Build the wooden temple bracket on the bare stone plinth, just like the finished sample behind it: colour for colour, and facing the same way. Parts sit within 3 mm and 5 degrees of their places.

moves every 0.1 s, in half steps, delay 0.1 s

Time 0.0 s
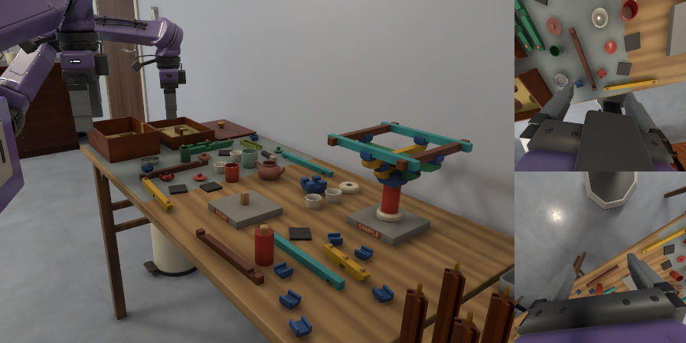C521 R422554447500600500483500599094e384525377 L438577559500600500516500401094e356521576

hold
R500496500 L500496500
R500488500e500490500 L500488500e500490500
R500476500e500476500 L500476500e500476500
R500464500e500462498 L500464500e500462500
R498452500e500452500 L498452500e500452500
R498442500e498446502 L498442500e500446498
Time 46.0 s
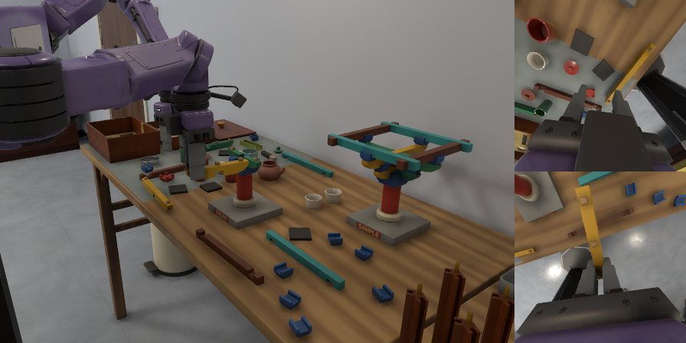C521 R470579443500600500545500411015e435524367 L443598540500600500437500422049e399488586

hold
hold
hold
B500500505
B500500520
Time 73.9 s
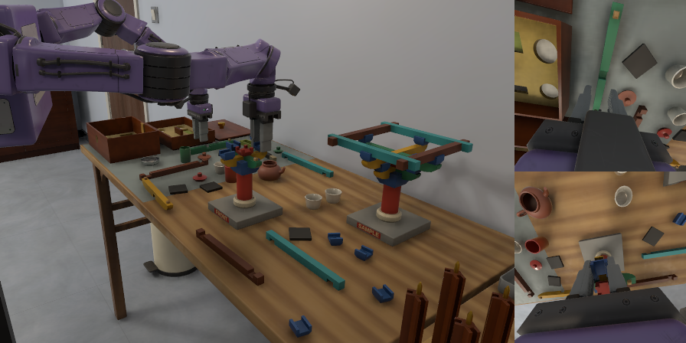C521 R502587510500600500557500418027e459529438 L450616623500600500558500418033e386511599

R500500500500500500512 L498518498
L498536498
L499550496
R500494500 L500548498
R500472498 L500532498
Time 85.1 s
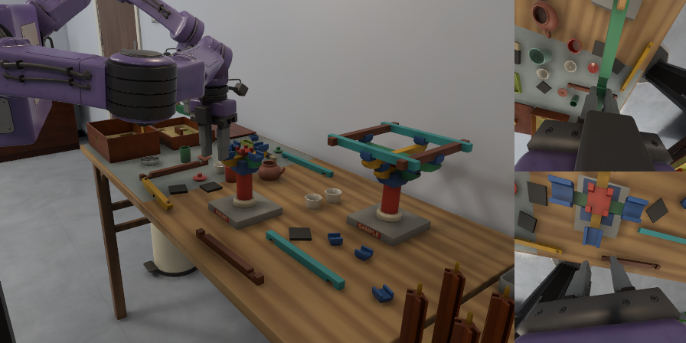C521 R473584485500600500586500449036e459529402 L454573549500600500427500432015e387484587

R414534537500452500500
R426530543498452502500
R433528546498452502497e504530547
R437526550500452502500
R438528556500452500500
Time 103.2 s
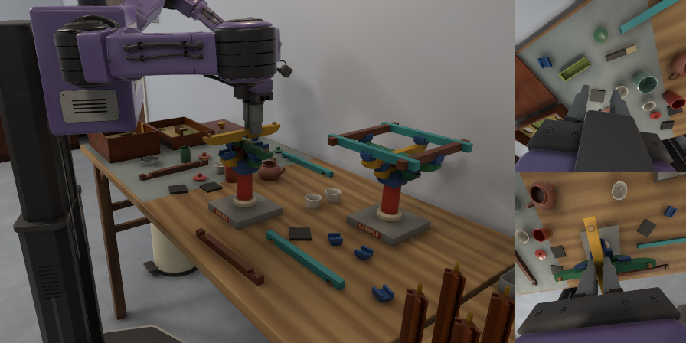C521 R497575507500600500558500418015e495519423 L495596621500600500496500400042e428492628

L509530630502470498500
L509532628502468500500
L509542618500470500503
L509560598500476500500
L507574571502484498500
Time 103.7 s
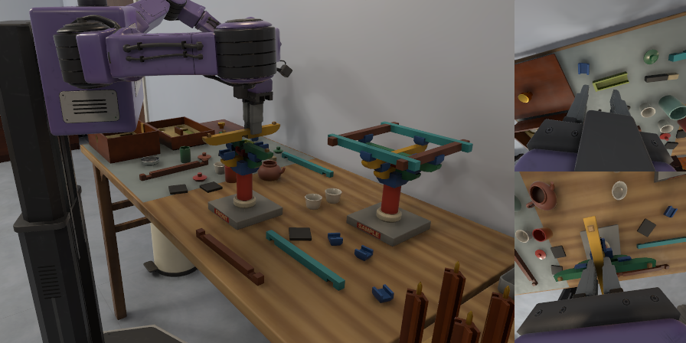C521 R497575507500600500558500418015e495519423 L497603649499600500520500402044e430502631

L505578541502492498500
L504564519
L503538504
hold
hold
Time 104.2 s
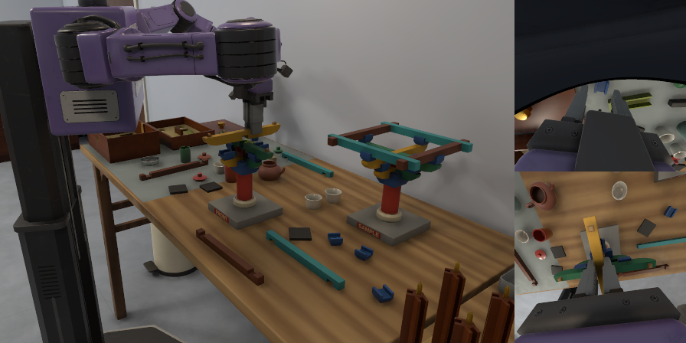C521 R497575507500600500558500418015e495519423 L498618659500600500527500404045e437513631

L500500498
hold
R500502500500502500500
R502504500
R502506500
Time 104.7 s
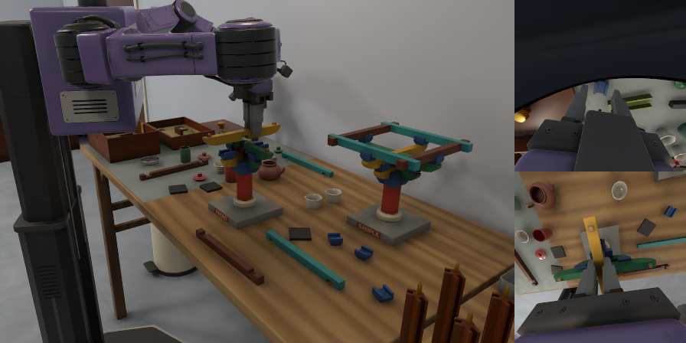C521 R497576507500600500557500418015e495519423 L498618659500600500527500404045e437513631

R502508500
R500512500
R500514500
R498514500
R498514500
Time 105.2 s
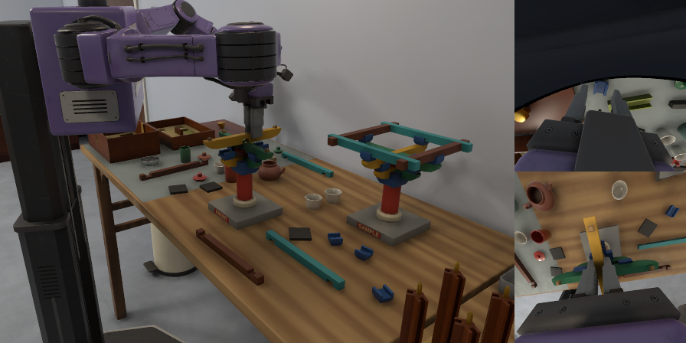C521 R498578507500600500557500418015e495520423 L498618659500600500527500404045e437513631

R500514500
R500512500
R500512500e502512500
R500512500e500514500 Le496504503
R500512500
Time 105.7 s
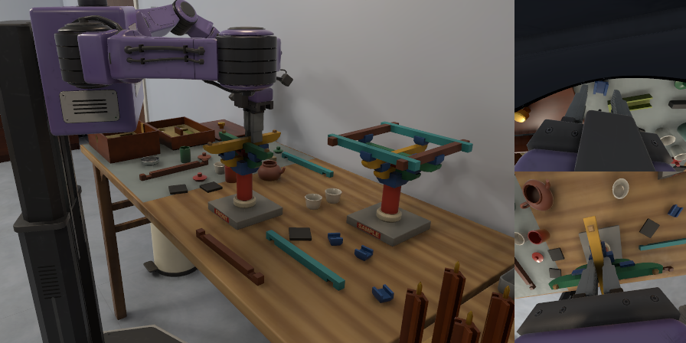C521 R498581507500600500557500418015e495522423 L498618659500600500527500404045e437513631

R500508500
hold
hold
hold
R500500500500500500512 L498516498
L498534498
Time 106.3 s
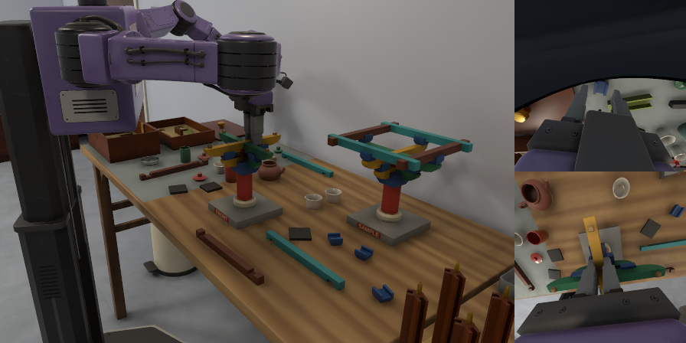C521 R498582507500600500557500418015e495523423 L498618659500600500527500404045e436513631

L496546497
R500496500 L498546498
R500472498 L498530500
R505448495 L500514500500498500473
R527446477500504500500 L500502500
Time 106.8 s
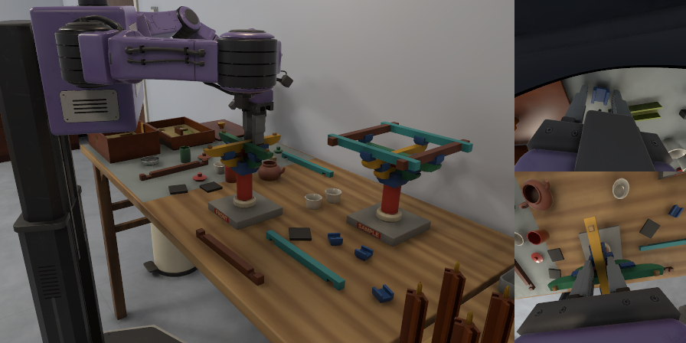C521 R498580507500600500557500418027e495523423 L497627658500600500527500404045e439518630

R556464459500506500503e487488464
R583494438500508500500e482512453
R598518430500508500500e480524451
R603532425500510500500e481526457
R603538423500510500504e482526465 L500494500
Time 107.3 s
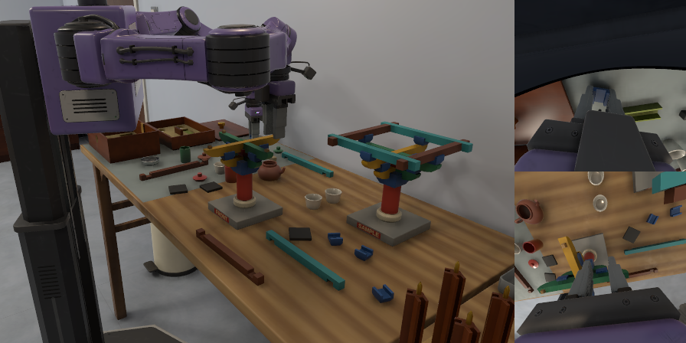C521 R514577495500600500552500415030e492522414 L498627658500600500527500404027e439518630

R601536421500510500500e484526470 L500472500
R598536418498510498500e484524472 L500442500
R592536411498510498500e483526474 L501416496
R585538404500510498503 L497400492500502500500
R578540397500510500500 L494400469500506500500
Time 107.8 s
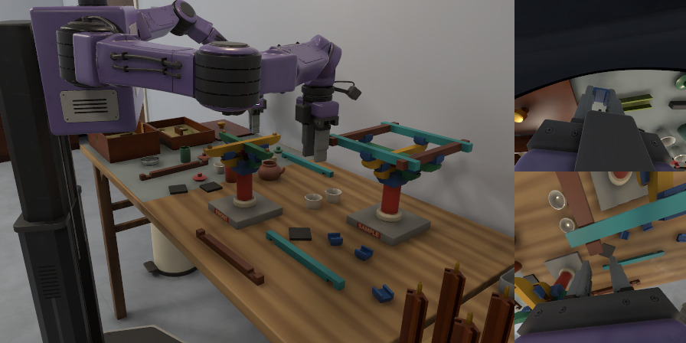C521 R535585476500600500546500411037e488527407 L498614658500600500527500404027e435510631

R571538392500510498500 L491408444500512500500e449440507
R561536389500510498500 L485428413500518502500
R552538384500510498504 L482446391500524502500
R542538379500510498500e472516466 L480460374500526502500
R535538375498508500500 L481466370498528502500
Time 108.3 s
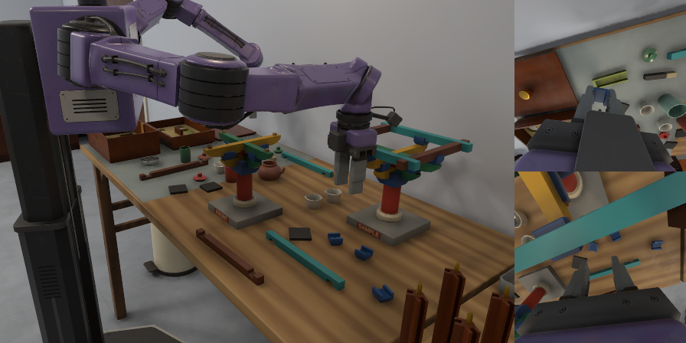C521 R548592455500600500540500408041e484529402 L495600643501600501516501401027e426500632

R527536374500508500500 L481468368498528502500e488460486
R523536374500508500503 L479468370498528502500e492462485
R521538376500510498500 L479468368500528500500e498462482
R520544380498510498500 L479468370500528500500e507460477
R518560397498508498500 L479468368500528500500e514460472
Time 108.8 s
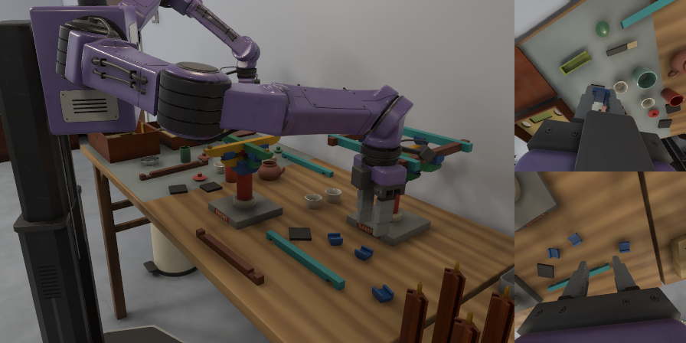C521 R554601427500600501533501406044e478532395 L491592615501600501495501400027e423490629

R515574417498506500500 L481468368498526502500e520462468
R509582451 L481468368498526502500e525462465
R505574474500502500500 L481470370498526502500e529464462
R501550492 L479470370498528502500e534464456
L479468370498528500500e537466452
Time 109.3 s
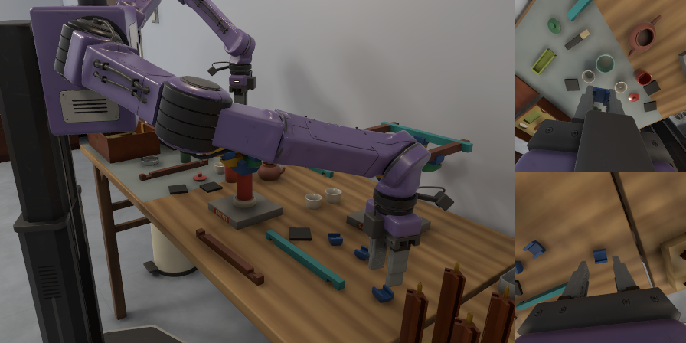C521 R556617413499600500530500405044e478538397 L487585584500600501474501404027e429480619

L479468370498528500500e539466447
L479468368498528500500e542470443
L479468368498528502500e545472437
L481468368498528502500e543474433
L481468368498526502500e543478431
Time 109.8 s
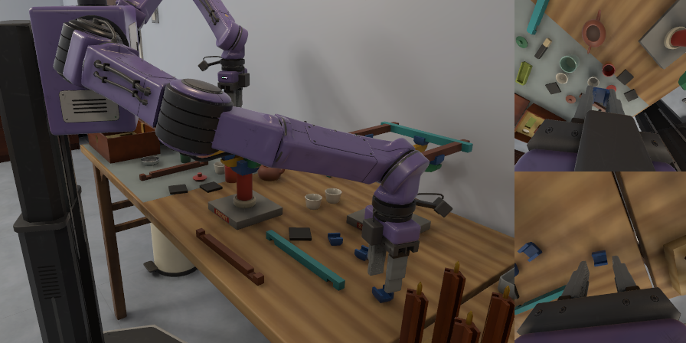C521 R556618413500600500530500405044e477538397 L483578559500600501456501410027e436473609

L481470368498526500500e542482427
L479468368498528500500e540484425
L479468368498528500500e537488422
L479468368498528502500e535492420
L481468368498528502500e533496418
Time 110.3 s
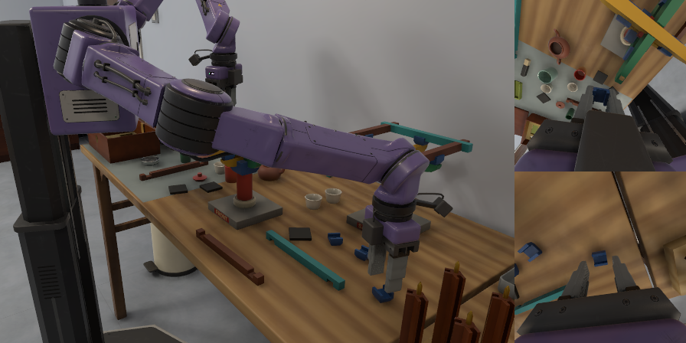C521 R556618413500600500530500405044e477538397 L478571531501600501439501421027e445469593

L481468366498528502500e531498415
L479468366498528500500e530502413
L479474368498528500500
L481484372498528500500
L484512395498524502500
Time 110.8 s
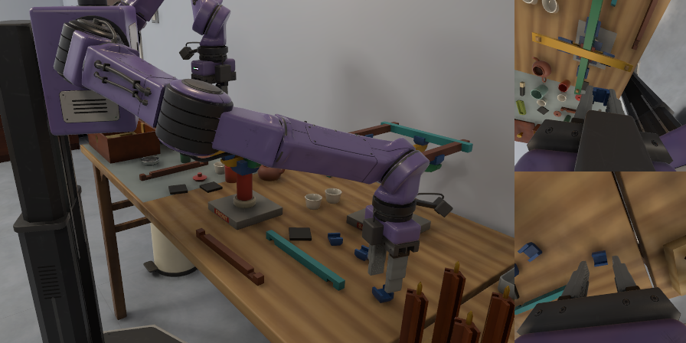C521 R556618413500600500530500405044e477538397 L474565500501600501422501437027e452468570

L488538420498516502500
L492558453
L497560475e523528465
L497542492
L498522498
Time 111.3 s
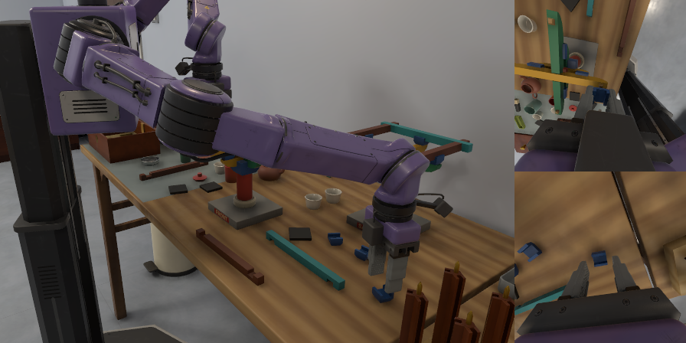C521 R556618413500600500530500405044e477538397 L472574489500600501418500443027e456473559

hold
hold
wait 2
L500502500
L500504500
L500510500
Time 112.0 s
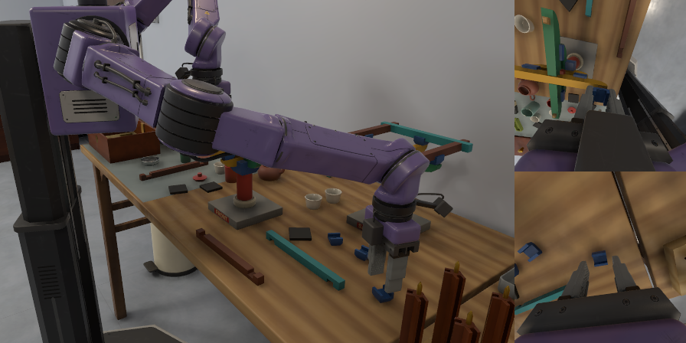C521 R556618413500600500530500405044e477538397 L472576489500600500418500443027e457474558

L500512500
L500514500
L500514500
hold
hold
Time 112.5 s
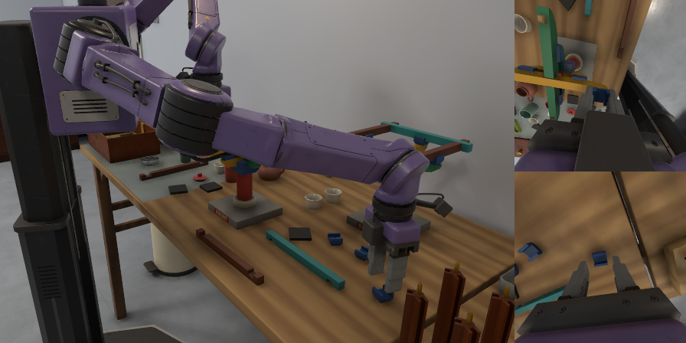C521 R556618413500600500530500405044e477538397 L472578489500600500418500443027e458475557

hold
R500518502 L500500500500500500512
R502534502
R502548502
R502544500 L500496502
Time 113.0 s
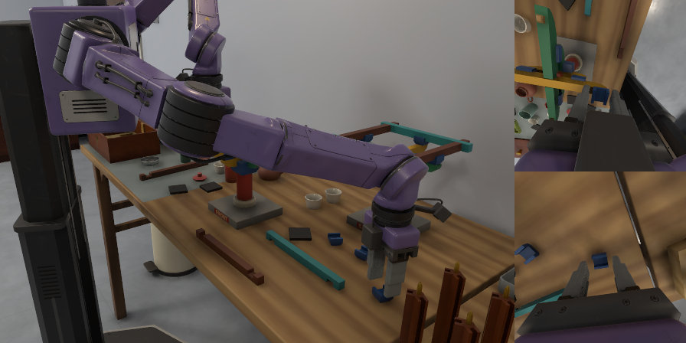C521 R556621413500600500530500405044e478539397 L472579489500600500418500443039e458475556

R500530500 L500472502
R498514502500500500474 L499444504500502500500
L501426520500506500500
L504430543500514500500e485478567
R500500500 L510462576500526500500e496494590
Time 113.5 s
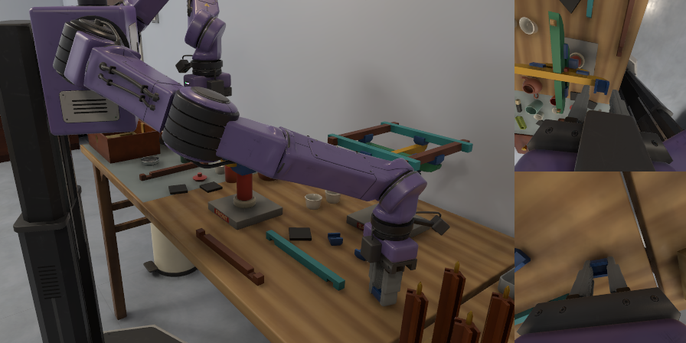C521 R556626413500600500530500405027e479541400 L472569491500600500417500444039e456472560

R502500500 L515496601500536500500e504510603
L518526619500544500500e507524612
R502494502 L520538626500546500497e503532617
R500470500 L519542630500546500500e496542619
R498440500 L517544629502546500500e486544617
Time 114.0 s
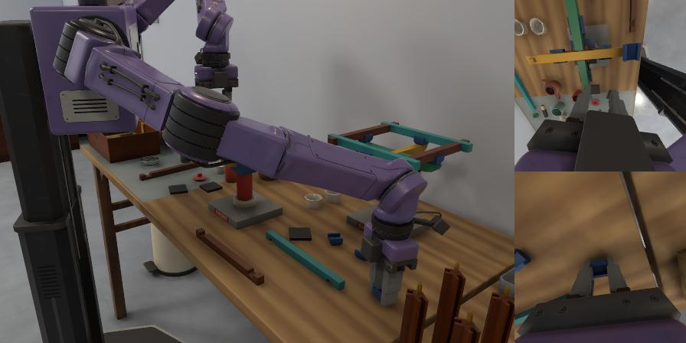C521 R556625414500600500530500405027e479541399 L476571516500600499404500473036e456476588

R498412502 L517544629502546500500e479550616
R495398509500500500500 L517544629502546500500e469554613
R490398531500506500500 L519542632502546500500e457558611
R482406556500514500500 L519544632502546498500e448560604
R474424587500524500500 L519544632502546498500e438562601
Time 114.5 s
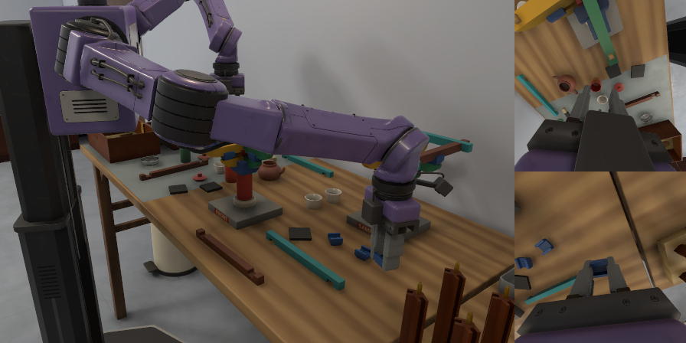C521 R555605418501600500527500404027e476533394 L480580544500600499400500508036e448488613

R467440609500530502500 L519544632502546498500e434564590
R462454622500534502500 L519544632502546500500e429564581
R461460626500534502500 L519544632502546500497e426564569
R459462626500534500500 L519544632502546500500e426562559
R459462626502534500500 L521542630502546500500
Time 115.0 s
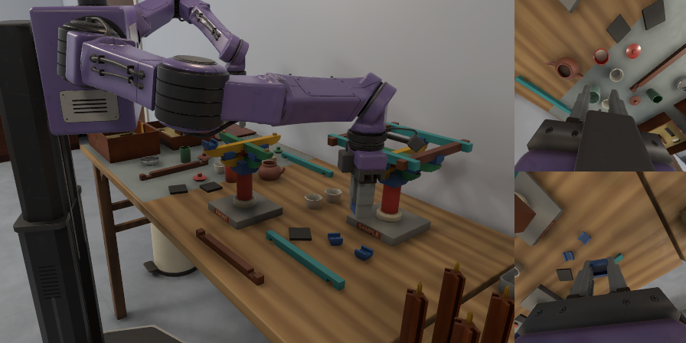C521 R547594443500600499503499400027e478529396 L484590572500600499409500541033e433502630

R455460623502534500500 L521542632502546500500
R452460621502536502500e530488534 L519542628502546500500
R444460618500536502500 L517538613500540498500
R438460615500536502500 L512530590502532498500
R433460610500536500500 L509518556502518498500
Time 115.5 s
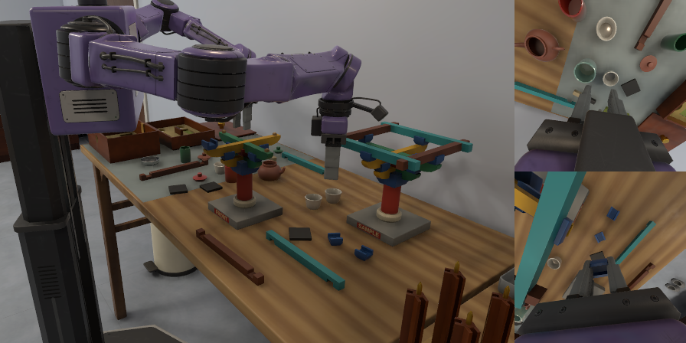C521 R536585469500600500477500403027e485525403 L488598598500600499427501568033e421512637

R428458605500536500500e525470538 L505506525502508500500
R420458600500536500500e526468544
R414458598502536500500e526468548
R409460593502536500500e522462545
R404460588502534502500e521460551
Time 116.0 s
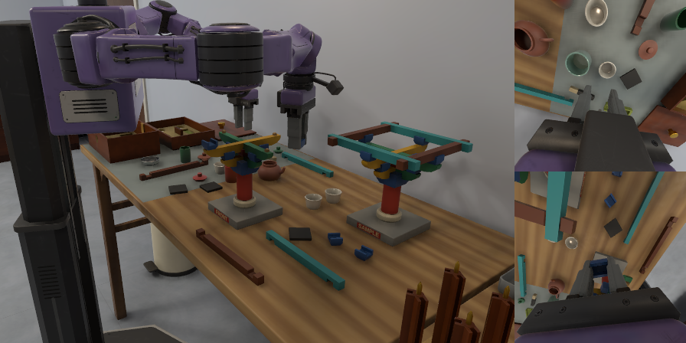C521 R521577489501600500454500411027e490520410 L489599601500600500429500571033e420512637

R398460583500534502500e519458551 L498500500
R397460579500534502500
R395462577500534500500
R393462575500534500500
R393466575500536500500e508444576
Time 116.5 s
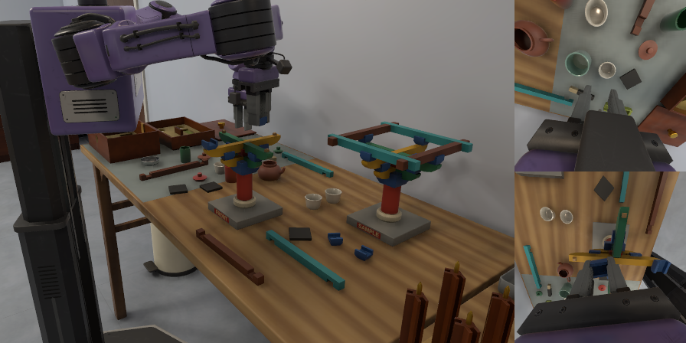C521 R496568509501600499431500427027e494507426 L489599601500600500429500570033e420512637

R398478573502536502500e504450579
R413504561502530502500e505474571
R437532546502520502500e507498557
R464554526e509520538
R482560512502504500500e511532522
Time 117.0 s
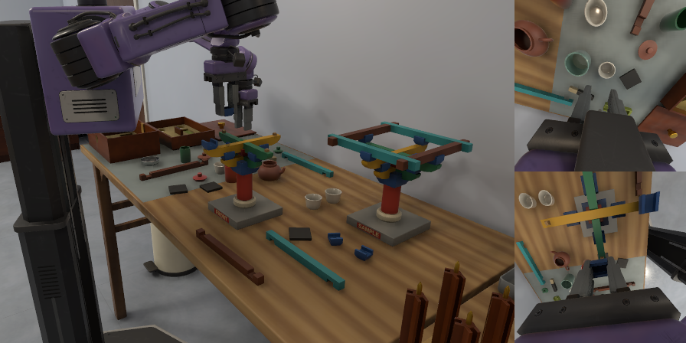C521 R479570521500600499418500442027e496502440 L489599601500600500429500570033e420513637

R494544503
hold
hold
hold
R500500500
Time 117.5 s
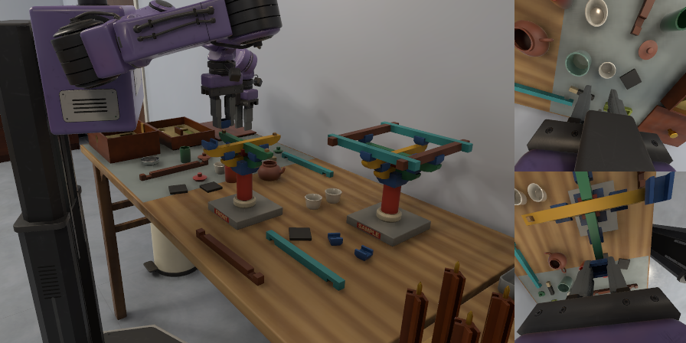C521 R478575522500600500418500443027e497505441 L489599601500600500429500571033e420512637

R502504498
R502506498
R502510498
R500512500
R500514500
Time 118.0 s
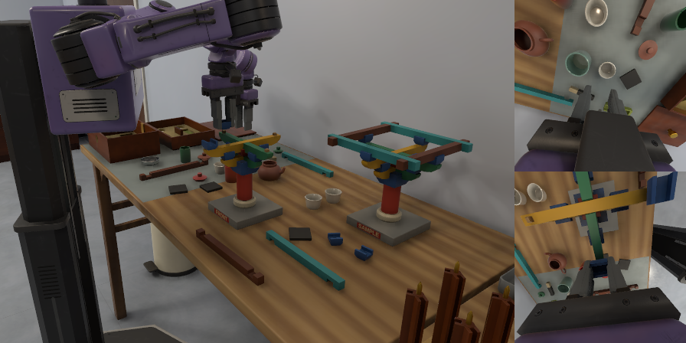C521 R478577522500600500418500443027e497506441 L489599601500600500429500570033e420512637

R500514500
R500510500
hold
hold
hold
R500500498500500500512
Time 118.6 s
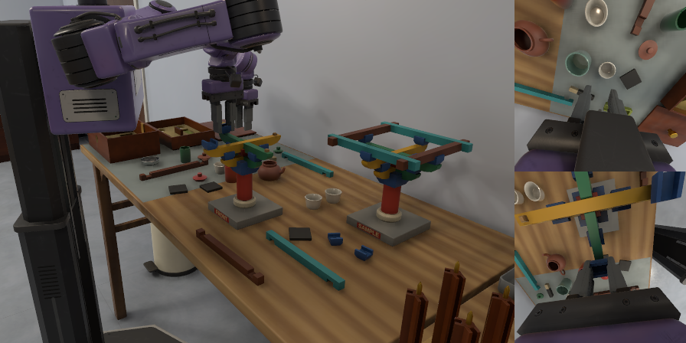C521 R478579522500600500418500443027e497507442 L489599601500600500429500570033e420512637

hold
hold
hold
R500488500
R500464500
R500436498e491468491
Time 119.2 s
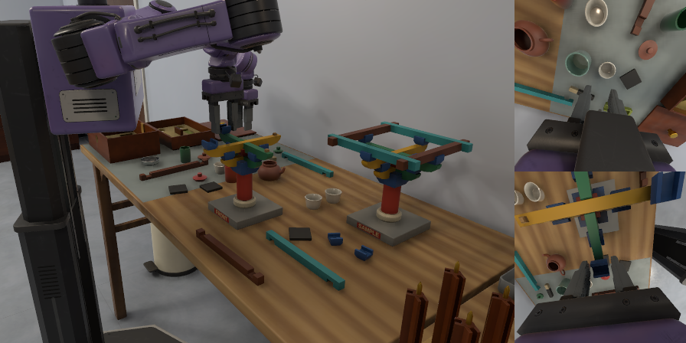C521 R478579522500600500418500443039e497507441 L489599601500600500429500570033e420512637

R503414490e485454480
R507410477500504500500e482456467
R516424458500512500500
R522450440500522502500
R528480423500532502500
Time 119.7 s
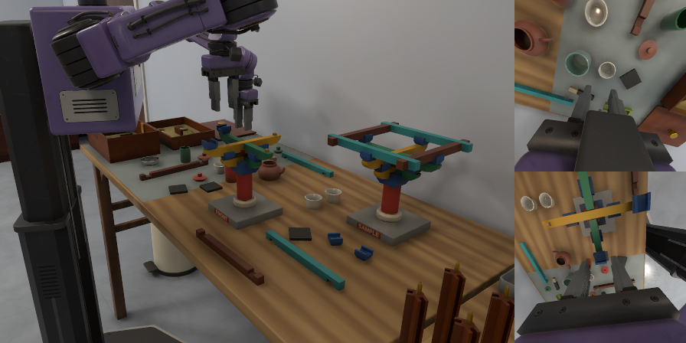C521 R480561517500600500416501446039e493497433 L489599601500600500429500570033e420512637

R534508410498540502500e476506408
R538532398498544500500e473522400
R543546391498544500500e468536395
R545552389498544500500e460540394
R547556389498544500503e453544399
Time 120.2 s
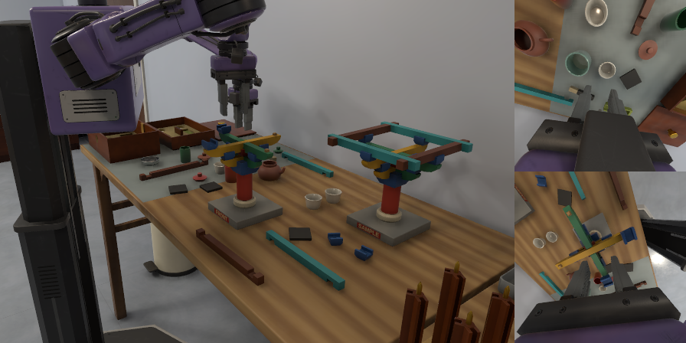C521 R487564499500600500405500470039e488499415 L489599601500600500429500570033e420512637

R552556394498546500500e450544409
R560556399500546500500e448544420
R567556406500546500500e452544433
R574556413500544498500
R579556420503544496500
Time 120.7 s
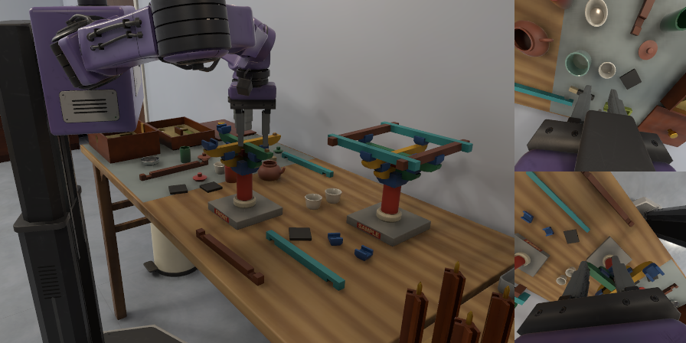C521 R500577475499600501400499507042e475511393 L489599601500600500429500570033e420512637

R586556427507544495500
R592556433509544495500
R599554438509544495500
R606554445509544493500
R610554450509544493503e511520508
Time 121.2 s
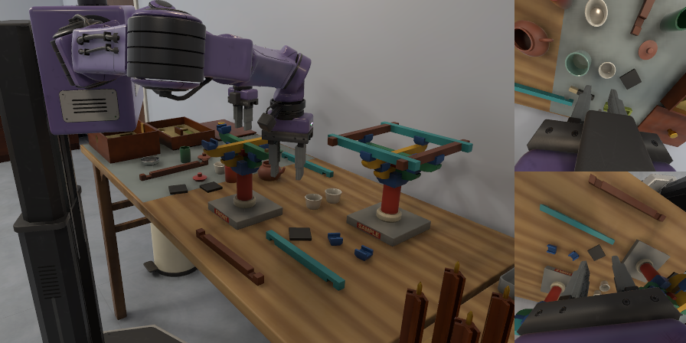C521 R517587461502600505407500536042e471516389 L489599601500600500429500570033e420512637

R613554452509544493500e520522515
R611554454509544493500e527524522
R609556456509544493500e531520526
R599564465507540493500e534522531
R584574475505530495500e537528539
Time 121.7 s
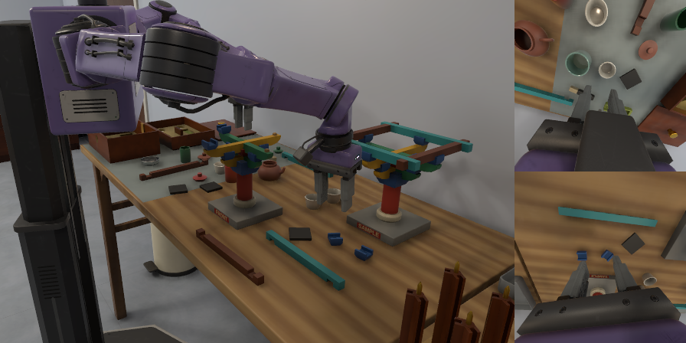C521 R541599450509599510424500565045e475520392 L489599601500600500429500570033e420512637

R562580486504520497500e533536537
R541580497e531534536
R524566503e521530527
R509540505e512518516
Re505506507
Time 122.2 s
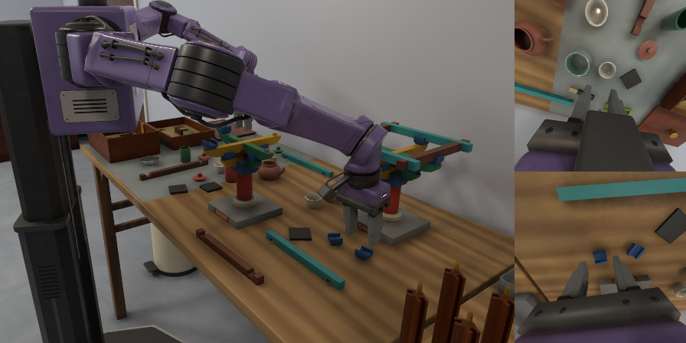C521 R555617446512599512435499576045e483528401 L489599601500600500429500570033e420513637

R500502502
hold
hold
R503518504
R505536507500502498500
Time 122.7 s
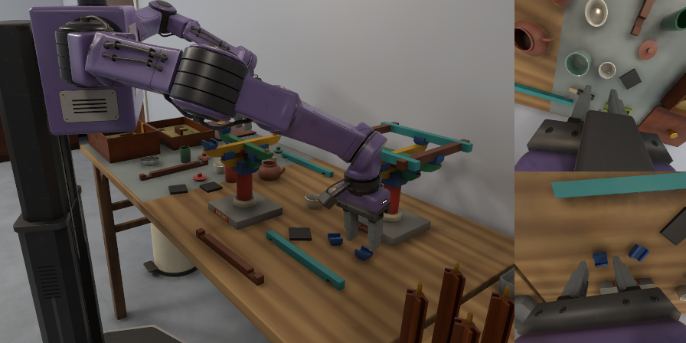C521 R555618447513599512435499576045e483527401 L489599601500600500429500570033e420512637

R507548507
R507546505
R506530503
hold
hold
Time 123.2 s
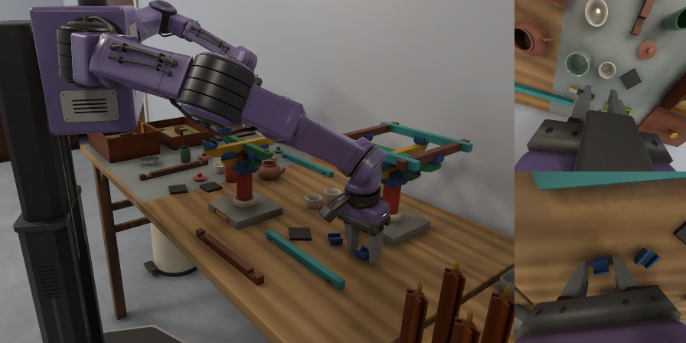C521 R556626448513598512435500576045e485531404 L489599601500600500429500570033e420512637

hold
R498498502498500500473 L500500500
hold
R500500502
hold
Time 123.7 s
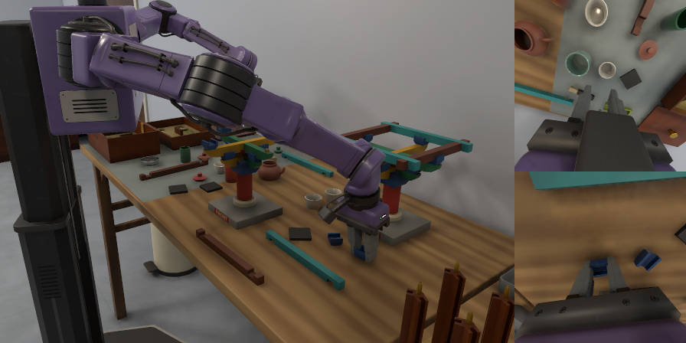C521 R556626448513598511435500576027e486531405 L489599601500600500429500570033e420512637

R498486498
R495458493
R489428490e476472465
R485406492
R478402497502496502500
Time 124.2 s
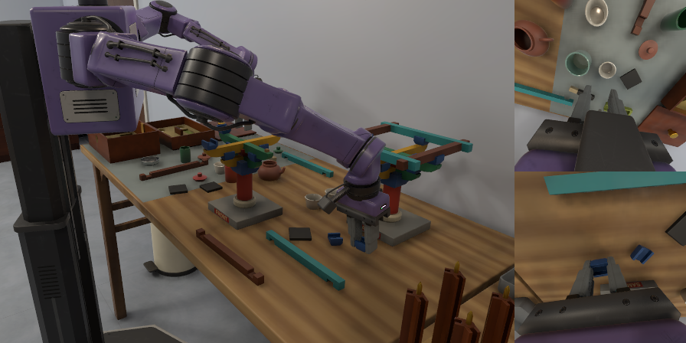C521 R554616447514598511435501576027e483527400 L489600601500600500429500571033e420513637

R473406507502490502500
R466422516500478502500
R460438525500468500500
R456450530500458500500
R453456534500454500500
